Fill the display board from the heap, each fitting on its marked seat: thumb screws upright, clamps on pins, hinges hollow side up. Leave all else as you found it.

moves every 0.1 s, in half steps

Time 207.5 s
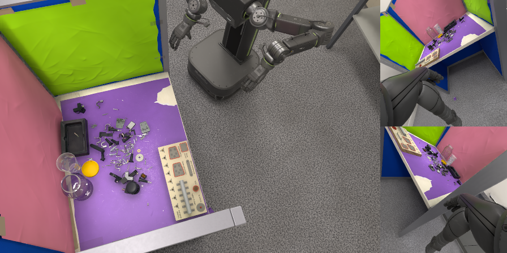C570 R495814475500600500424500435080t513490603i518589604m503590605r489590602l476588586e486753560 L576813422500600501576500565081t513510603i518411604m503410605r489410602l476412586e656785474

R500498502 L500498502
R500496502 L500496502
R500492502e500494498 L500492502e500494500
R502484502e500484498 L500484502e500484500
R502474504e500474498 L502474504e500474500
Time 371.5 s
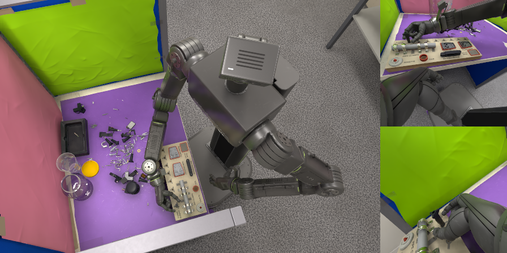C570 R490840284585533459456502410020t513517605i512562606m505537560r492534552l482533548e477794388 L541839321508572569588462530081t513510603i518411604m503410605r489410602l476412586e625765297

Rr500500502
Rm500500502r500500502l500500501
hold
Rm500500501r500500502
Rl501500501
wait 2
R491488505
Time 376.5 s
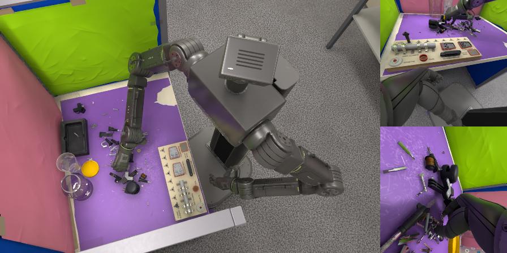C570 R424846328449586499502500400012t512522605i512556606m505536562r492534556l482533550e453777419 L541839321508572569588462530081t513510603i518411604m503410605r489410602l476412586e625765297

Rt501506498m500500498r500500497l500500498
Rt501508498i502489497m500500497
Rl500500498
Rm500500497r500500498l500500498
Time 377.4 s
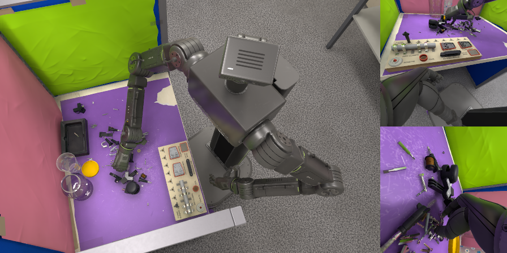C570 R424846328449586499502499400011t512522605i512555606m506537557r492535550l482534546e453777419 L541839321508572569588462530081t513510603i518411604m503410605r489410602l476412586e625765297

R500490502
R500480500i501492498
R500470500
R502462500m500500501
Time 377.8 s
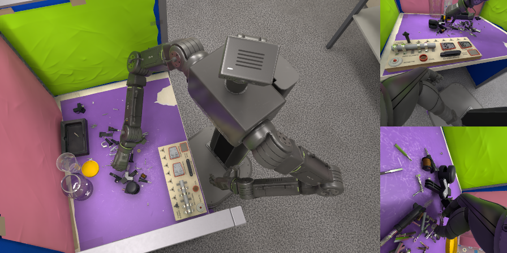C570 R424843328449586499502500400011t512522605i512554606m506537556r492535550l482534546e452776420 L541839321508572569588462530081t513510603i518411604m503410605r489410602l476412586e625765297

R500460500
R500470500
R500482500
hold
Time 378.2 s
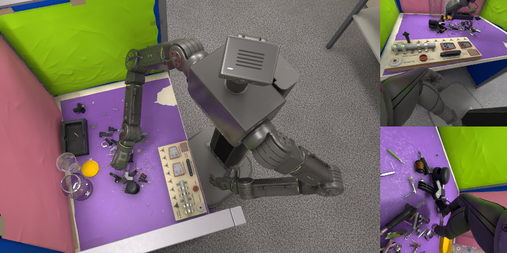C570 R424839328449586499502500400011t512522605i512554606m506537557r492535550l482534546e451774421 L541839321508572569588462530081t513510603i518411604m503410605r489410602l476412586e625765297

hold
hold
hold
Re522518503
Re550536504
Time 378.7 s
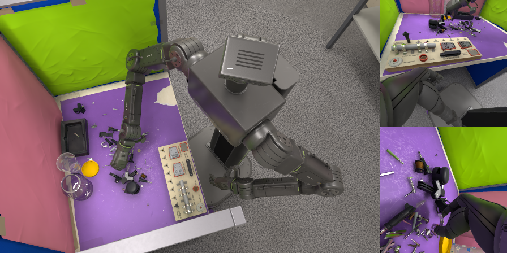C570 R424838328449586499502500400011t512522605i512554606m506537557r492535550l482534546e451774421 L541839321508572569588462530081t513510603i518411604m503410605r489410602l476412586e625765297

Re574554503
Re589560496
R502500502e600564490
Re607562480
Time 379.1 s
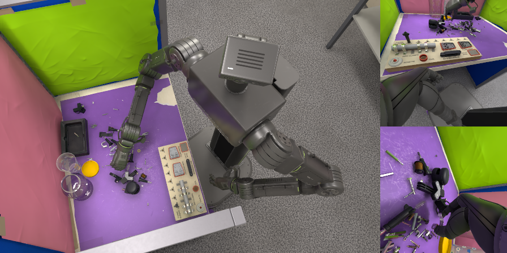C570 R424838328450586498502499400011t512522605i512554606m506537557r492535550l482534546e463783421 L541839321508572569588462530081t513510603i518411604m503410605r489410602l476412586e625765297

Re612560469
Re607552462
Ri501491498
hold
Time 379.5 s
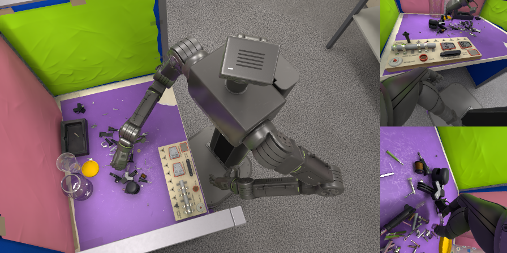C570 R424838328450586498502499400011t512522605i512554606m506537557r492535550l482534546e478791417 L541839321508572569588462530081t513510603i518411604m503410605r489410602l476412586e625765297

R500500504i501492498
hold
hold
hold
R504498500
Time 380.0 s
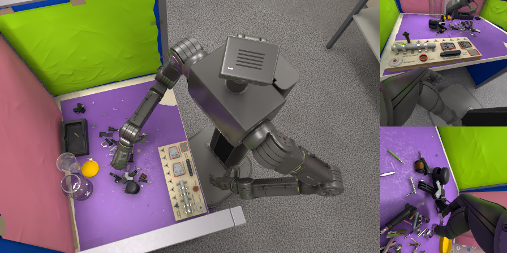C570 R424838328449586499502500400011t512521605i512554606m506537557r492535550l482534546e480792416 L541839321508572569588462530081t513510603i518411604m503410605r489410602l476412586e625765297

R517494510
R536490520e534502522
R560486535
R583484548
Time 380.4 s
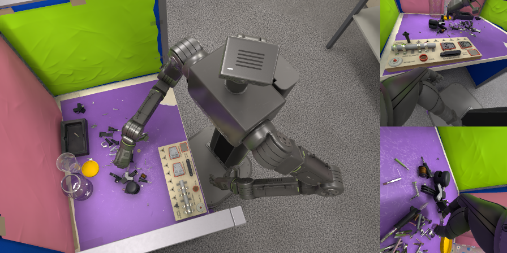C570 R429837330449586499502500400011t512522605i512554606m506537557r492535550l482534546e484792419 L541839321508572569588462530081t513510603i518411604m503410605r489410602l476412586e625765297

R602488558
R615494566
R617506566498500500500
R611518563
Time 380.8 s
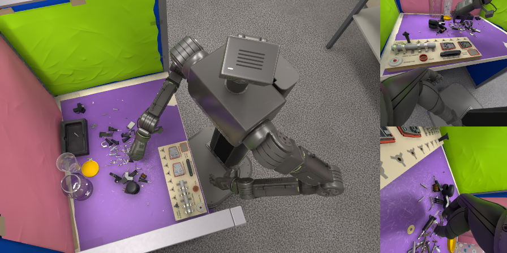C570 R445836340449586498502499400011t512521605i512554606m506537557r492535550l482534546e498789429 L541839321508572569588462530081t513510603i518411604m503410605r489410602l476412586e625765297

R594532553
R574542541
R547546526
R524544515
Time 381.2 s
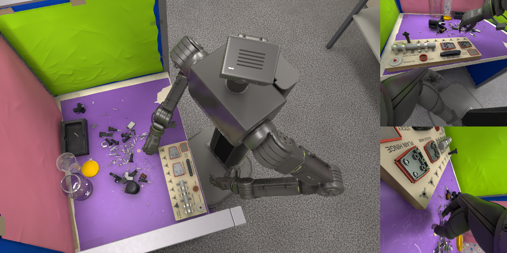C570 R458842347449586498502498400011t512522605i512554606m506537557r492535550l482534546e509785435 L541839321508572569588462530081t513510603i518411604m503410605r489410602l476412586e625765297

R509532507
hold
hold
hold
